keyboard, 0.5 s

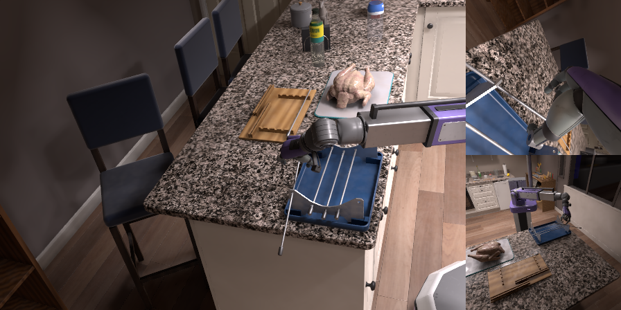R 59 905 1131, 15 89 44, -94 -1 34, 39, tips 15 8 118, 15 87 117, 6 36 87, -8 31 78, -18 32 70. Base. Camera 1072, -9 59 80, 99 16 0

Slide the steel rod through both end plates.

> d3 f16 w8 x27 thumb 2 16 -8 index 2 -16 -6
